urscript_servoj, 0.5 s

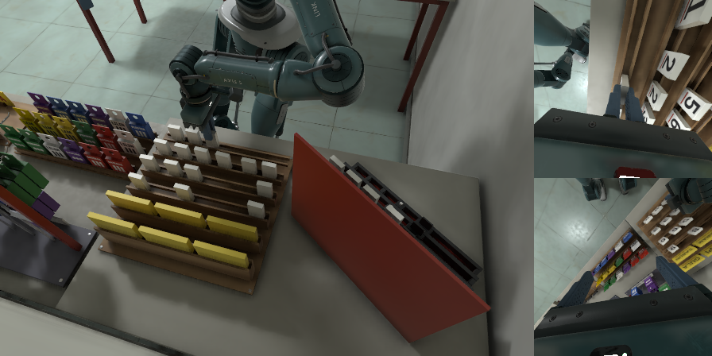R joints 114 9 -89 85 -67 97 -103, 416 26 374, 0 0 -100, 0 100 0, 110. L joints 44 63 -70 128 62 -85 4, 316 240 58, -1 0 -100, 85 53 -1, 10. Torso joints 445. Base. Camera 547 776 695, -33 -44 -84, -76 65 -4
servoj([1.9916, 0.1641, -1.5508, 1.4817, -1.1633, 1.6910, -1.7943]) # right
rq_move(0) # right
servoj([0.7673, 1.0962, -1.2221, 2.2268, 1.0769, -1.4869, 0.0782]) # left
rq_move(232) # left
set_torso([0.445])
set_base([0.000, 0.000, 0.0000])

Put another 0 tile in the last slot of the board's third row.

servoj([0.7722, 1.4935, -1.1277, 2.3928, 1.2822, -1.3781, -0.1624]) # left
rq_move(255) # left
set_base([0.000, 0.000, -0.0001])
